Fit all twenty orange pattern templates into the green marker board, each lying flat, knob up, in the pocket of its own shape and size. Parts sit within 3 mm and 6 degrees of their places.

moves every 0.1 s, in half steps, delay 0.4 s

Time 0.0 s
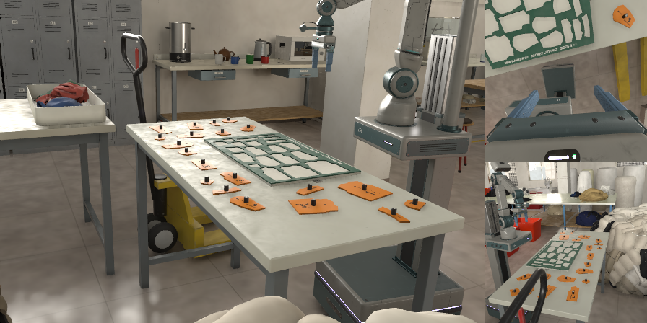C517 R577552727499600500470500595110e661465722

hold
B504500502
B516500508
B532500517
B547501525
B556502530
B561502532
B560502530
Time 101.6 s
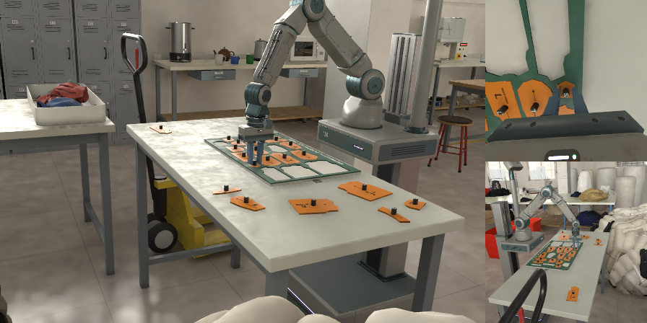C517 R514620635500600500412500452024e554494675

R460482395500502500500
R456490383
R455496378
R454502376500502500500
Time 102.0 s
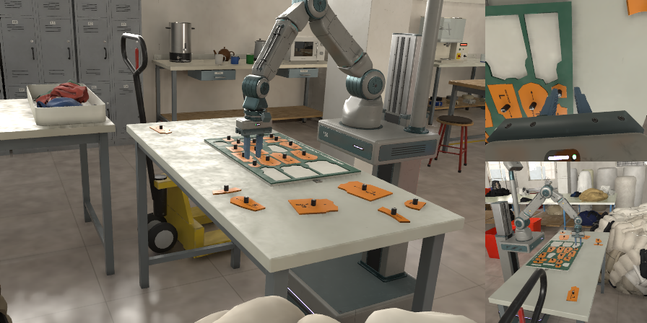C517 R510614625500600500412500452032e555495671

R456504381
R458508388
R464512404
R471520426
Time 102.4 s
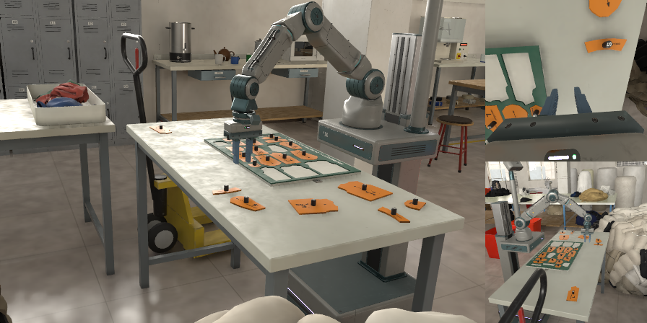C517 R501613601501600500412500453032e550509658

R480520452
R490516474499502502500
R495508488
hold
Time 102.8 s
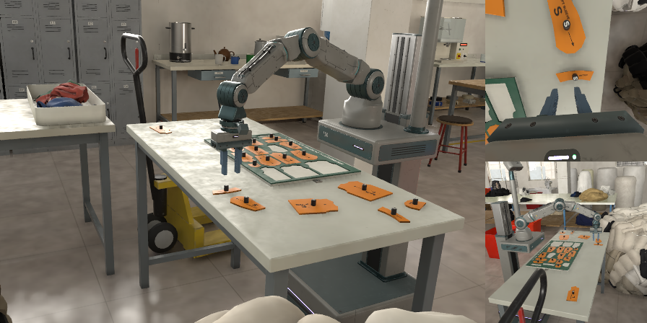C517 R494615581501600500412501453032e548529645

R498500499
hold
hold
R499512502
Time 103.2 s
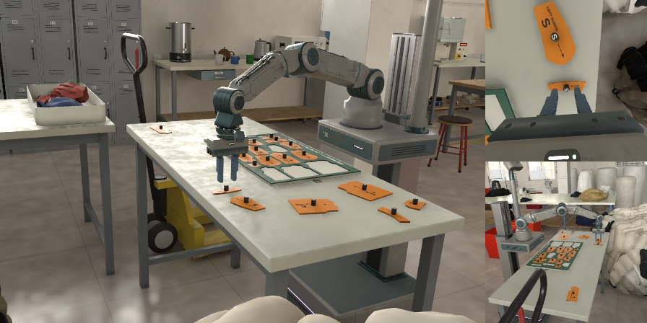C517 R493618578500600500411500454032e548535642

R497522503
R497530503
R497526501
R500518500
R500510500500500500468
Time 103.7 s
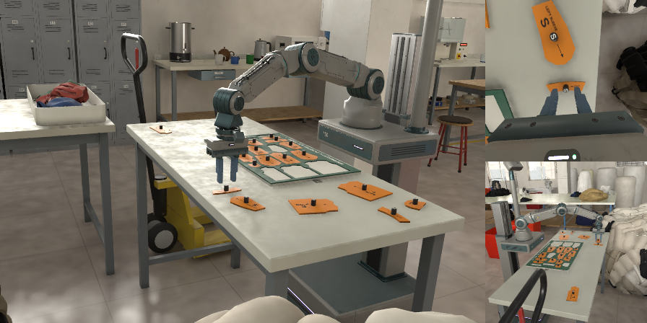C517 R492620578500600500411500454032e547536642

hold
hold
hold
R502498501
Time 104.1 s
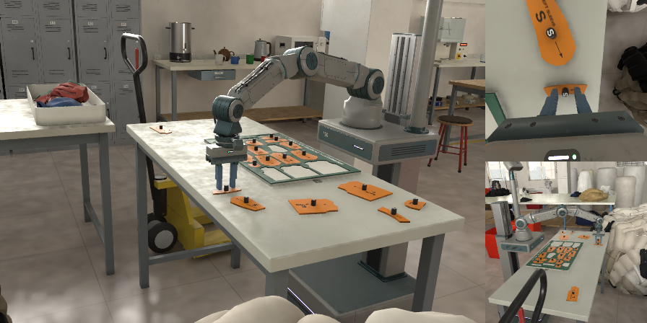C517 R492624578500600500411500454032e547538642

R502484501
R501470504
R503456522500512500500
R508452547500526500500
R515450583500544500500
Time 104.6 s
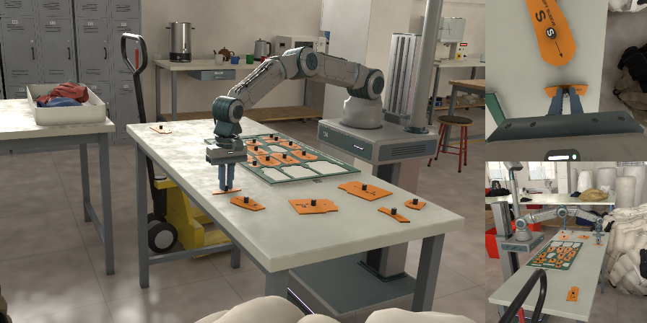C517 R492623578500600500411500454013e547538642

R523454610500560500500
R530466629500570500500
R532480636500574500500
R531490640501576498500
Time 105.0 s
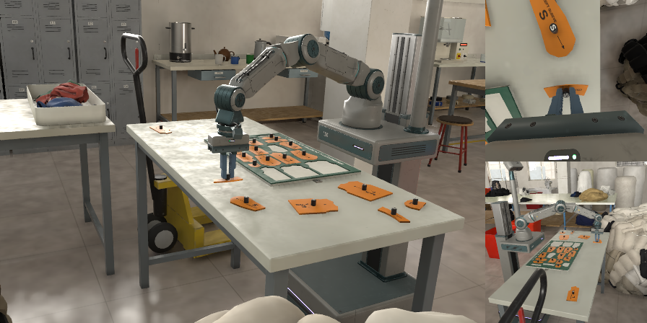C517 R493615584500600500406500465013e548529645

R531490640501578498500
R531492638501578498500
R532492636503576499500
R532494636503576499500
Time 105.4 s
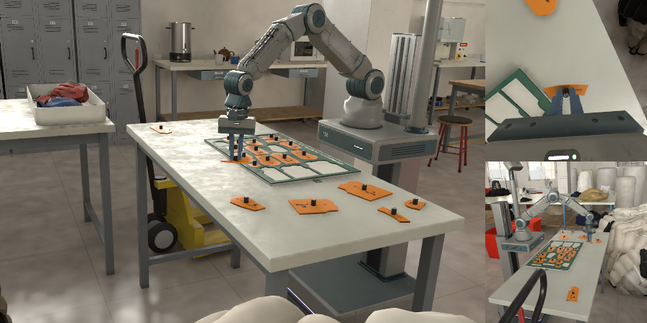C517 R499609610499600499401499513013e553505659

R531496638500576500500
R531498638500576500500
R529498638500576500500
R530500636503576499500
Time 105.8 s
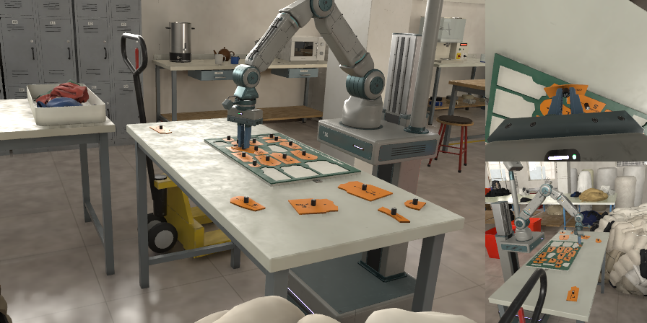C517 R505608638500600500422500563013e560491670

R530502636503576499500
R530504636500576500500
R530506636500576500500
R530508636500576500500
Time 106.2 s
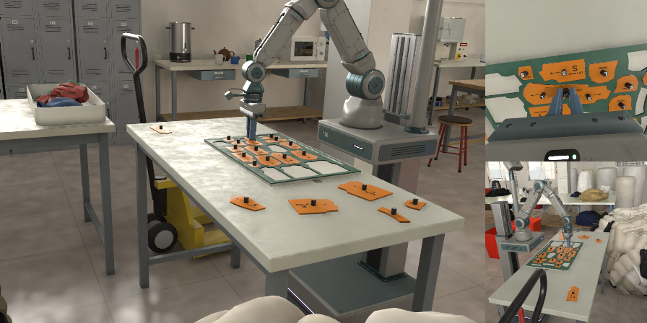C517 R511607666500600499466500594013e566483680

R531510634503574499500
R530510636503574499500
R529510633500574500500
R528510629500572500500
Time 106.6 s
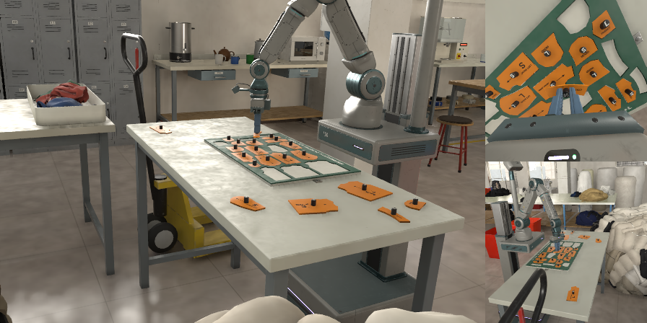C517 R517608694500600499519501598013e569479689

R525512617500566500500
R521518593502552501500
R514526568502538501500
R509530538503522499500
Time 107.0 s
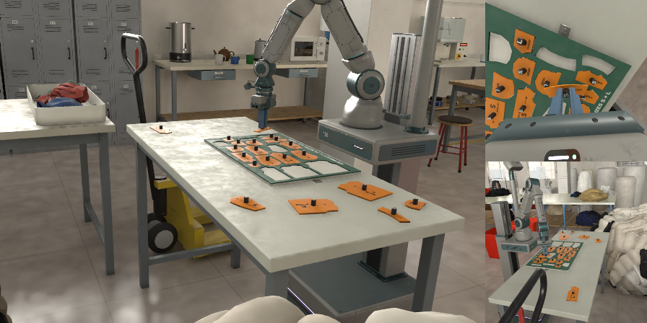C517 R523611721500600499566501575013e567479699

R504532520500512500500e472522510
R502528507500504500500e477518505
R499520502e486512506
R500510500
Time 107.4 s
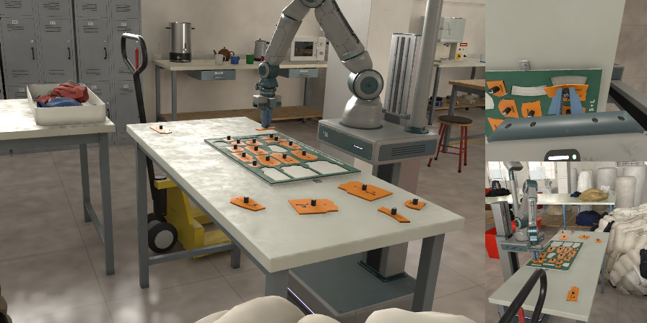C517 R526615739500600500587500549013e563481707

hold
hold
hold
hold
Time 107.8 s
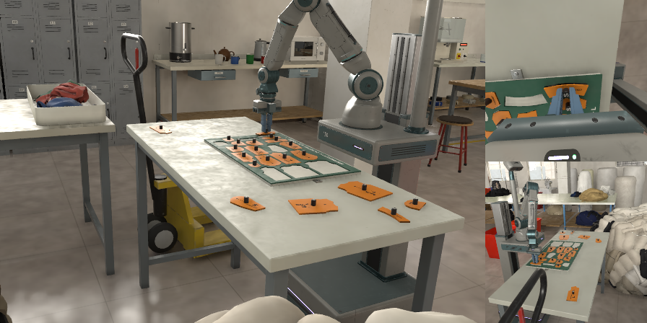C517 R527620741500600500589500546013e558485709

R501502498
R501506498500502500500
R500508500
R500510500
R500508500
R500506500
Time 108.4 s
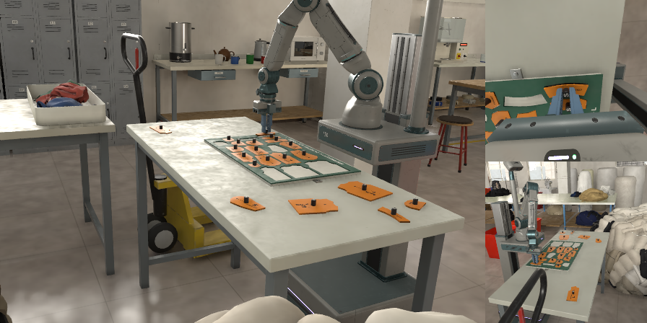C517 R527621740500600500589500546013e558485709

hold
R500502500
hold
hold
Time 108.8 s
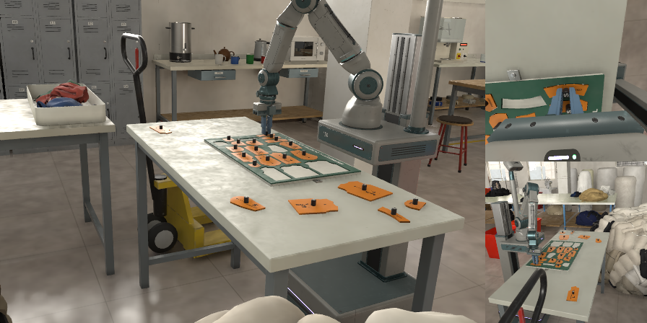C517 R527622740500600500589500545013e557486710

R500502500500500500511
hold
hold
hold
R500490500
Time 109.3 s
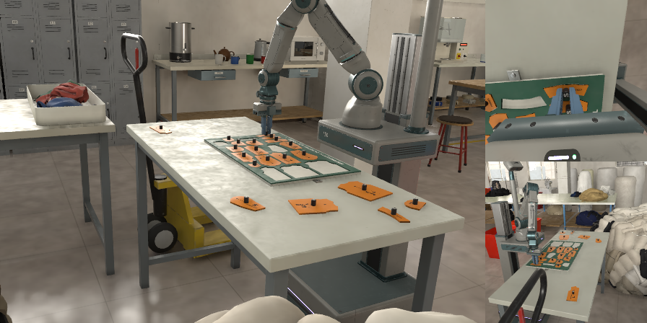C517 R527622740500600500589500545024e557486710

R500476500
R489462501502498501508
R471458505504494501500
R440460510507490504500
R410470517511486506500
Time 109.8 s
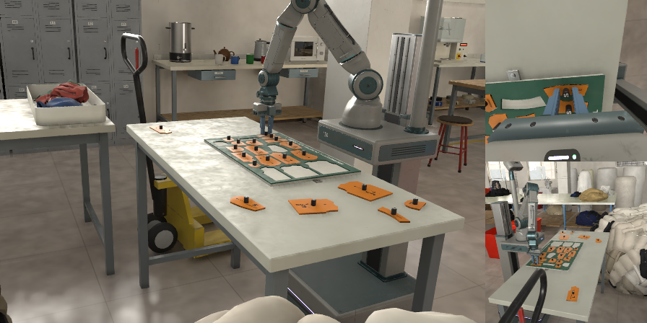C517 R527622740500600500589500545024e557486710

R386478520513484506500
R374486520514480509500
R371490522513480511500
R371492522515480511500
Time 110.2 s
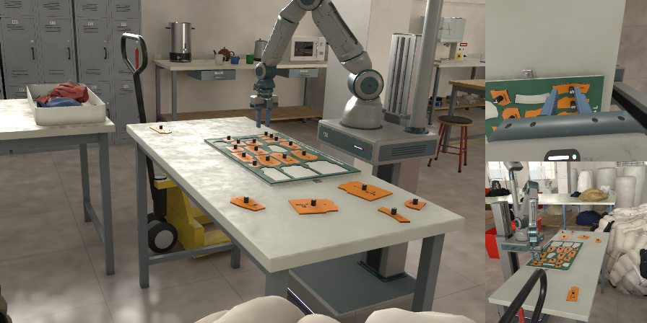C517 R519613742498600503587500550032e559484705

R371496524515480511500
R369498523513480513500
R371498524513480513500
R371500524512478514500
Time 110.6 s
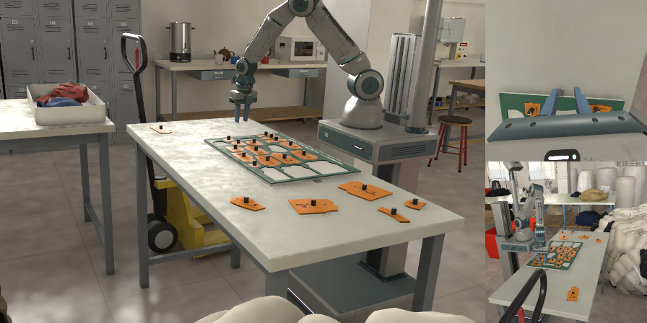C517 R494610746491599512579500561032e550492702

R369504521512478514500
R369506523512480514500
R369506523510480514500
R369508521510480516500
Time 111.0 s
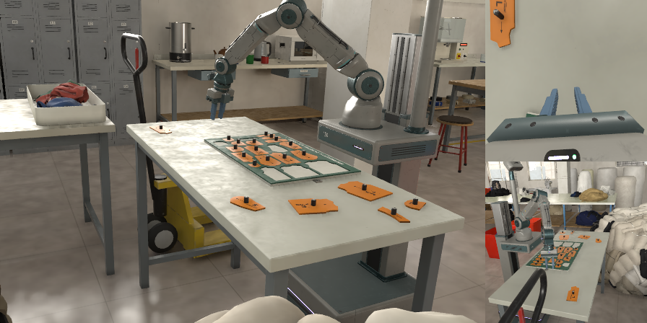C517 R471610750483597518572500570032e542501702

R375510523510480516500
R381512523510480516500
R397516519508482515500
R419522516505488512500
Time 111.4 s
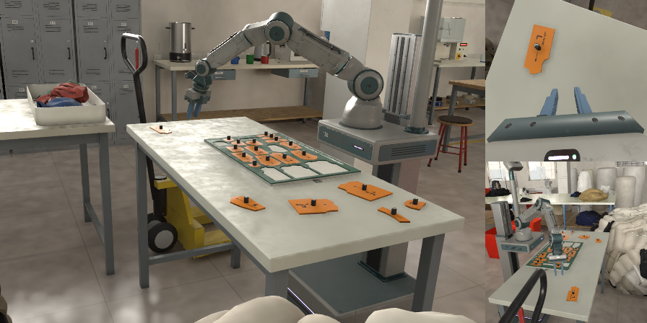C517 R444610754472593523561499579032e532516706

R446522510502492507500
R470518507503496505500
R488510505
hold
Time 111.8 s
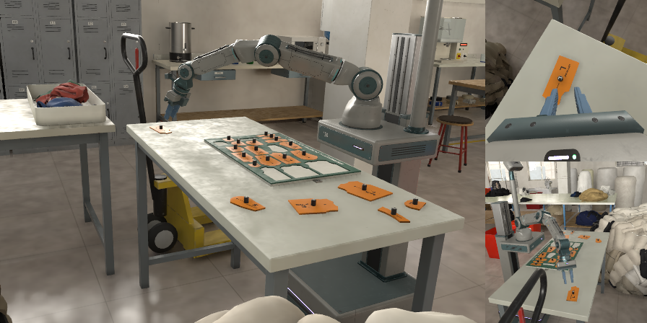C517 R421613758460589524550499587032e524537715

hold
hold
hold
R501510498
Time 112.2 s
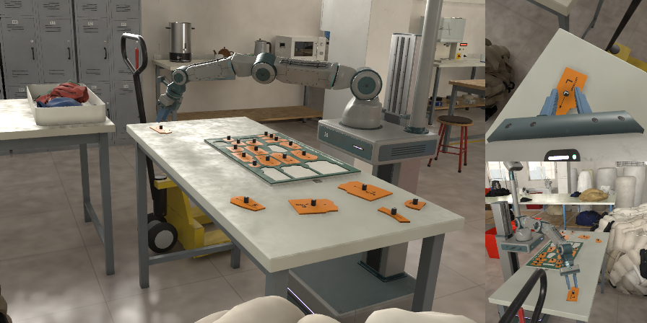C517 R413616759456587524546500589032e523552721

R501522498
R501532498
R500530500
R500520500
R500510500500498500468
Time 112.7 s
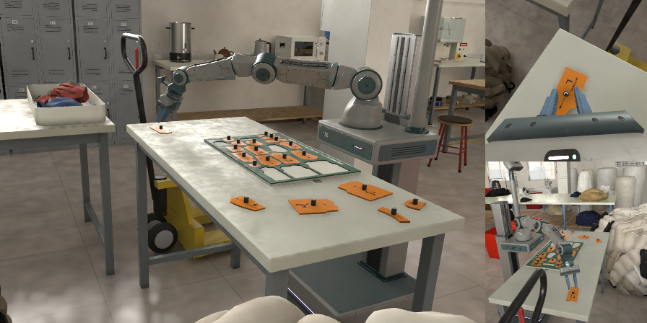C517 R413617759456586524547500589032e523552720

hold
hold
R500500500
R500498500
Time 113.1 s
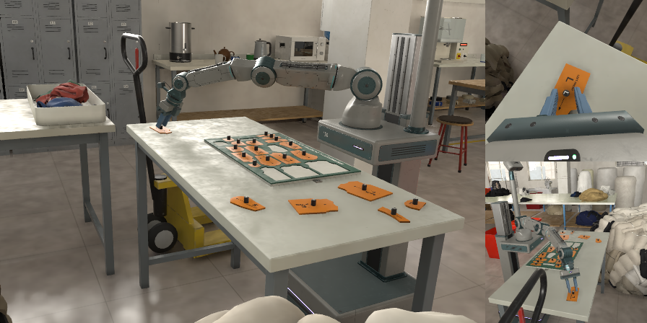C517 R413623759456587524547500588032e523556721

R500484500
R503468499
R514454483500490500500
R528452465500480500500
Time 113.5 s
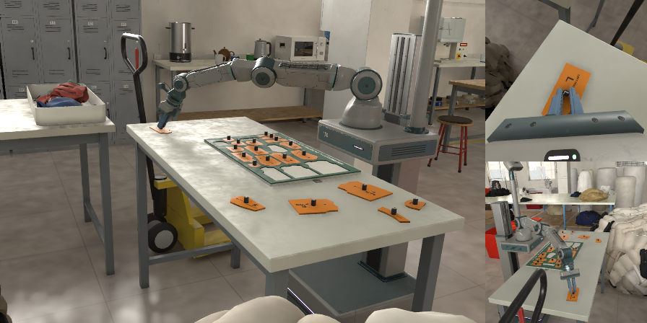C517 R413623759456587523546500589013e523556721

R546454443498466499500
R561460427499458497500
R574470414499448497500
R582482402499442497500
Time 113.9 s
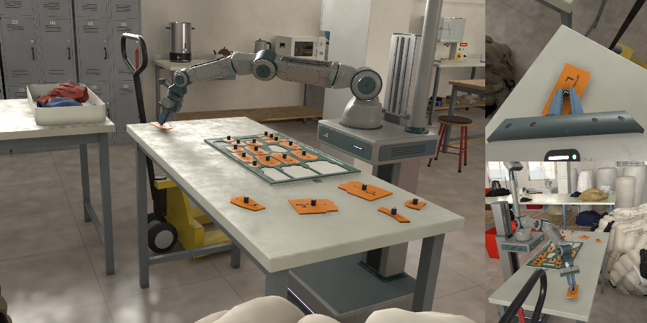C517 R415617757454586521542500591013e523549719

R586490395498436499500
R587492393498436499500
R586492395498436499500
R586492397499436497500
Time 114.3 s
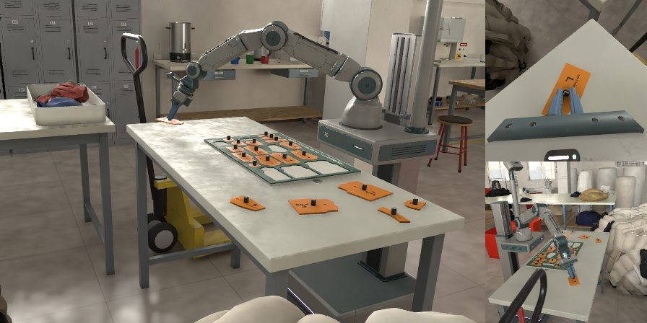C517 R427609742450586506512500599013e530521716

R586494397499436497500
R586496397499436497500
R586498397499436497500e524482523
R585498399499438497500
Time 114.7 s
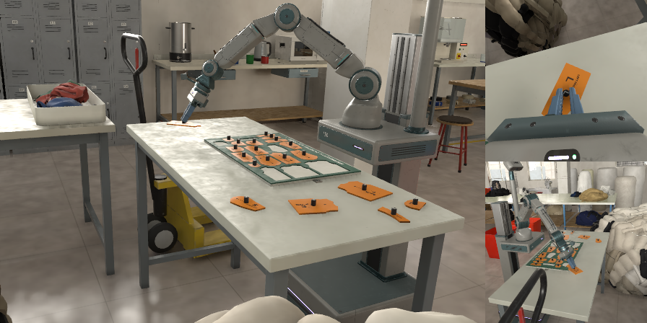C517 R447607718453586482463499593013e544502726

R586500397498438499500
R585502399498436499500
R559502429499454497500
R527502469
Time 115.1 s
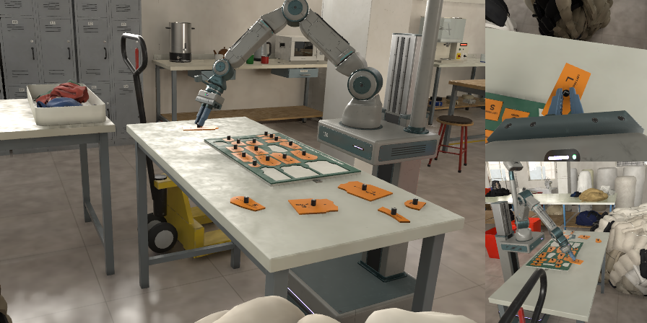C517 R464605697466587464427499568000e550498731

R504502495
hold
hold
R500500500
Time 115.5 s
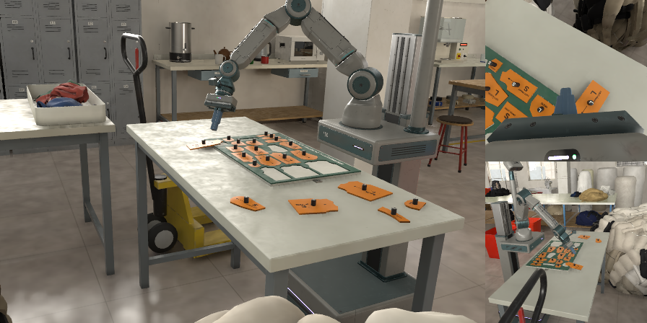C517 R476606682478587455410500543000e551497732

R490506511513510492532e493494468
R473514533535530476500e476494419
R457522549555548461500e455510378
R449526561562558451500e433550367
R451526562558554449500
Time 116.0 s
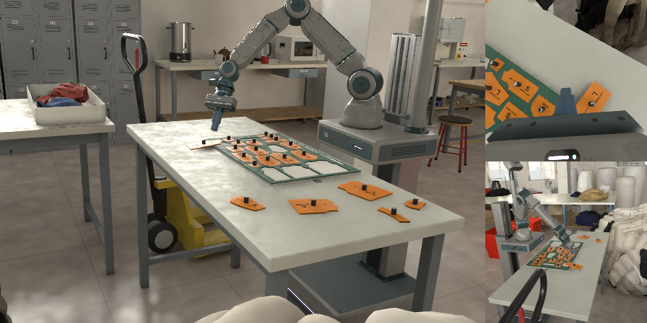C517 R476606682479587455410500543000e551497732

R465518543539538462500
R484510522521520480500
R497502510
R499500502503502499500
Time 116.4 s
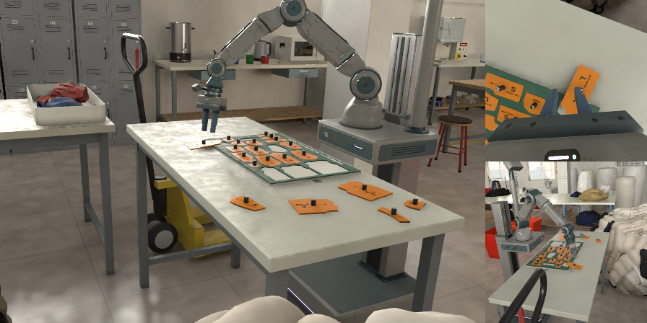C517 R469610691494599487425504566032e543500712

hold
hold
hold
R500502500
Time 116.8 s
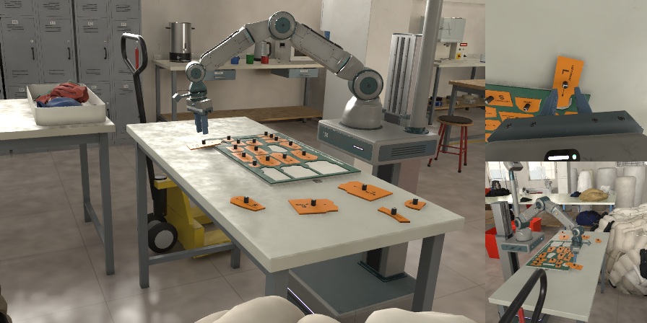C517 R464613697511599505439503579032e534512703

R502506501
R502510501
R504512499
R504512499
R504512499
R502512501
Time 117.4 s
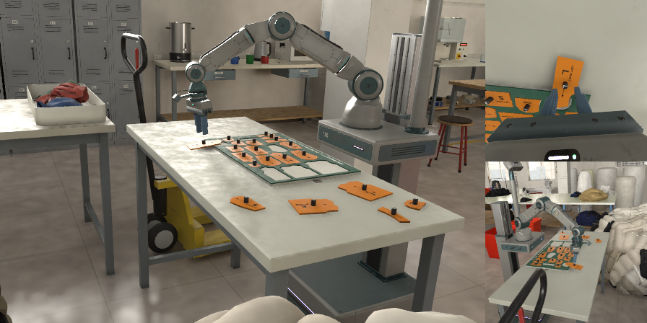C517 R464613696511599505439503579032e534512703

R502512501
R502512501
R500512500
R500512500
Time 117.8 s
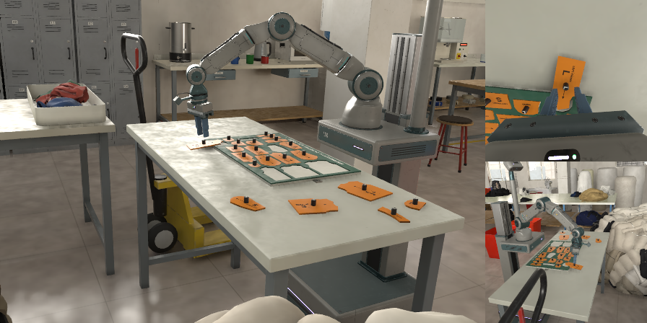C517 R465616696511599505439503579032e534513703

R500512500
R502512501
R502512501
R500510500
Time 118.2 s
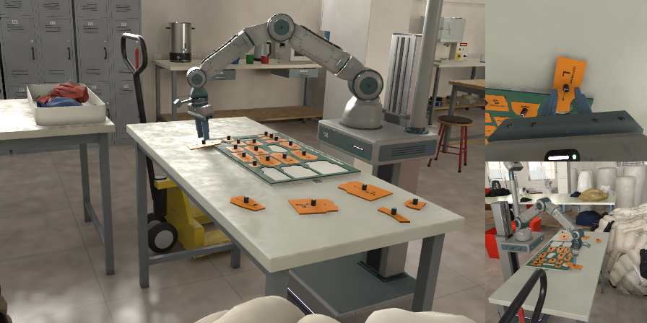C517 R465618696511599505439503579032e533514703

R500508500
R500506500
hold
hold
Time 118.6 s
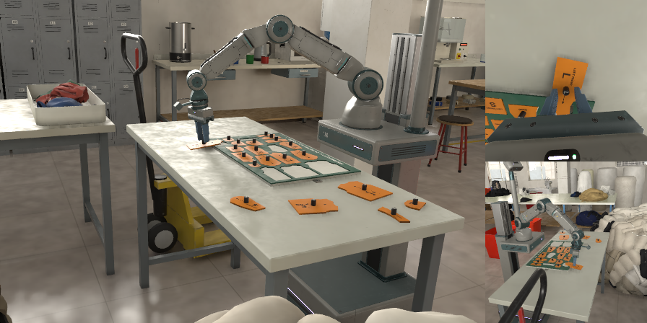C517 R465621697511599505439503579032e533515703

hold
R500500500500500500468
hold
hold
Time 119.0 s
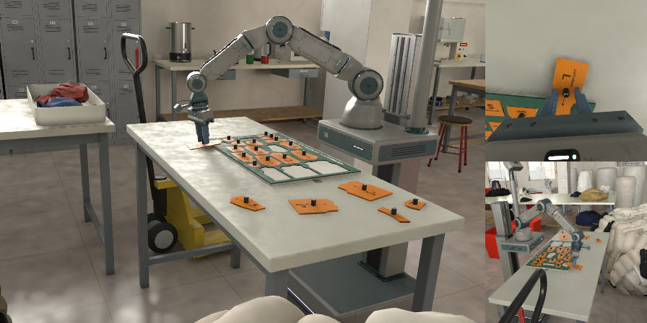C517 R465622697511599505439503579032e532516703

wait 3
R500484500
R501468496
R512454483499492502500
R528452465499480502500
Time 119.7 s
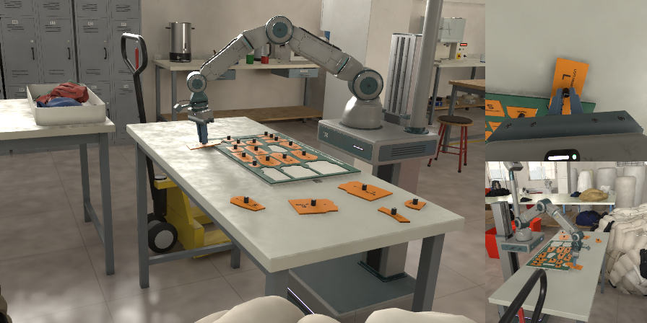C517 R465622697511599505439503579013e532516703

R549452438499464502500
R566456418497450501500
R577470403497442501500
R582482400497440503500
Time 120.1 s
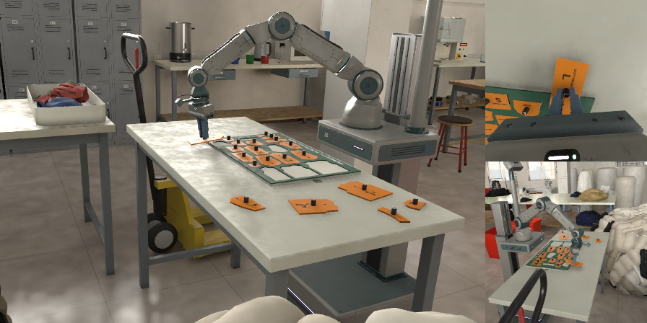C517 R467616694510599505436503577013e534512702

R584492397497438503500
R584494397496438501500
R582496396496440501500
R581498398496440501500
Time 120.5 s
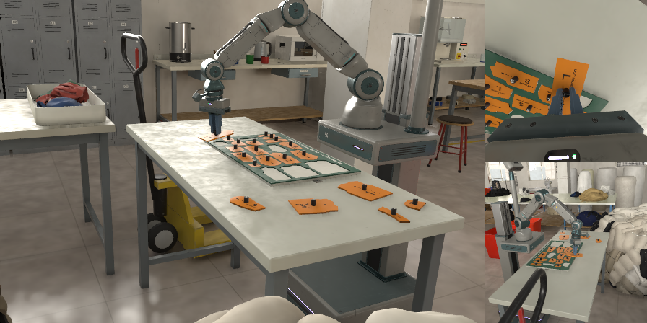C517 R480608678506600507414502550013e543500697

R582502396496438501500
R582504396494438498500
R581506398494438498500
R581508400494440498500
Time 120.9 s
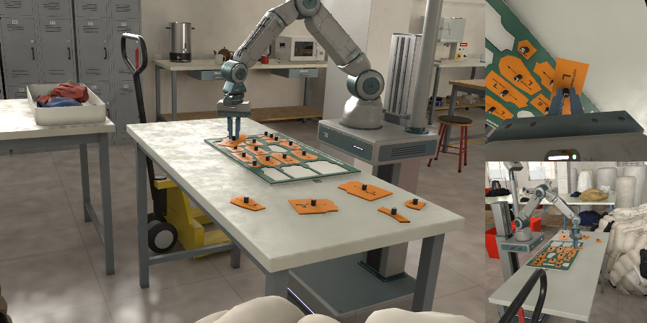C517 R497607657501600506400501509013e552492691

R579510404496442499500
R571512411496448499500
R556524430496458499500
R542536448496470499500
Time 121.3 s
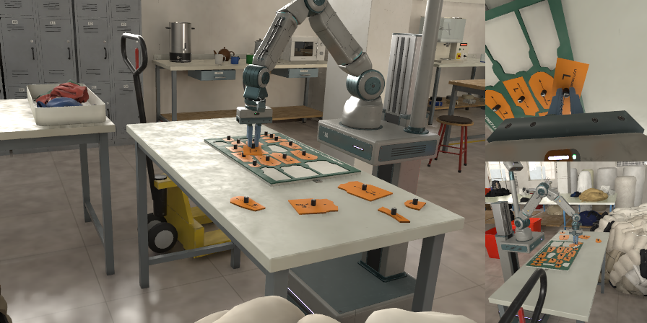C517 R516608633499600503408501461013e557489682

R524540470498482499500
R511534485498490499500
R504526495
R500520500
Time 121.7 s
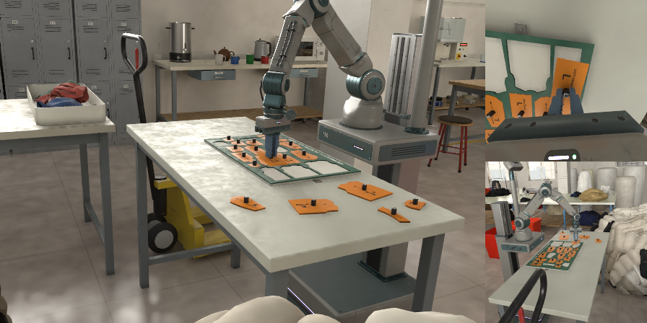C517 R527612619499600501423500437013e557491676

hold
hold
R499500502
hold
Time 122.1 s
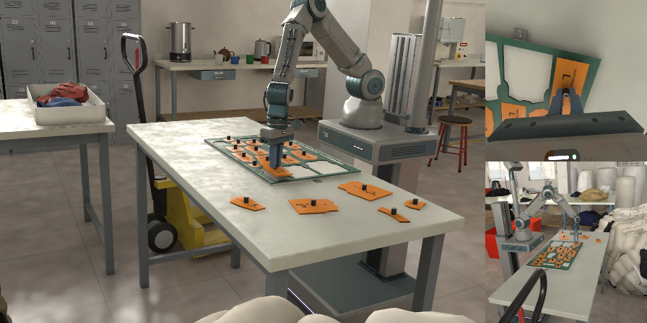C517 R530618616500600500427500432013e554495672

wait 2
R500502500
R500506500
R502510501
R502512501
R500510500
